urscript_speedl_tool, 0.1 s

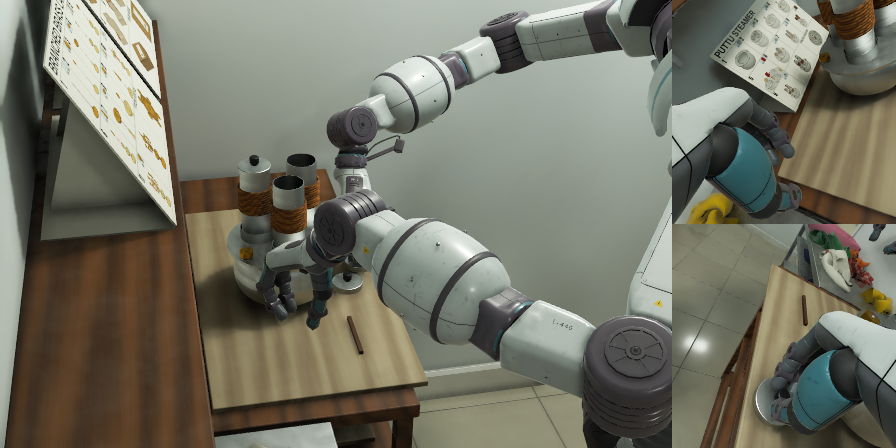R 55 1128 1752, 1 100 0, -6 0 -100, 8, tips 21 42 153, 34 71 155, 9 70 154. L -54 968 1320, 0 100 0, 81 0 -59, 33, tips 22 -31 153, 34 -84 155, 9 -84 154. Base. Camera 1174, 0 52 85, 100 -1 0

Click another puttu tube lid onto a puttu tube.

speedl(in_tool([0.000, 0.000, -0.019, 0.00, 0.00, 0.00]), a=5) # right
rq_move(255) # right
set_thumb([0.000, 0.000, 0.000]) # right
set_index([0.000, 0.000, 0.000]) # right
set_middle([0.001, -0.012, -0.002]) # right
speedl(in_tool([0.000, 0.000, 0.000, 0.00, 0.00, 0.00]), a=5) # left
rq_move(185) # left
set_thumb([0.000, 0.000, 0.000]) # left
set_index([0.000, 0.000, 0.000]) # left
set_middle([0.000, 0.000, 0.000]) # left
set_base([0.000, 0.000, 0.00])
